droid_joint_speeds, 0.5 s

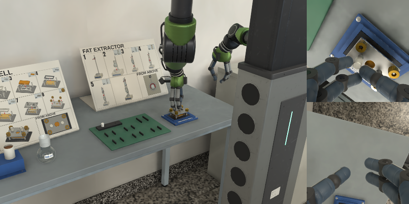R joints 21 -18 105 29 -58 131, 391 -289 140, 0 0 -100, -95 -33 0, 20, tips 0 -19 146, 12 18 147, -12 18 147. L joints -35 3 72 20 -54 152, 376 -32 59, -24 12 -96, 51 -83 -23, 1, tips 0 10 143, 12 -15 146, -12 -1 142. Torso joints 803. Base. Camera -678 854 681, 75 -53 -40, -57 -82 2

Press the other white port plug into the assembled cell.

[0.00, 0.00, 0.00, 0.00, 0.00, 0.00, 0.84, 0.000, 0.000, 0.000, 0.000, 0.000, 0.000, 0.000, 0.000, 0.000, 0.01, -0.03, 0.14, -0.01, -0.12, 0.00, 0.88, 0.000, 0.015, 0.005, 0.000, -0.004, 0.001, 0.000, -0.030, 0.008, 0.000, 0.000, 0.000, 0.000]
